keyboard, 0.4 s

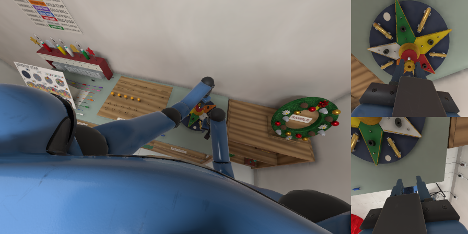R 203 753 276, 0 100 -1, 96 0 -27, 37. L 181 758 486, 0 100 0, -56 0 83, 29. Base. Camera 881, 0 89 45, 100 0 0

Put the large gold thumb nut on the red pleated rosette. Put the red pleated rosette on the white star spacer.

L> f3 s1 x29
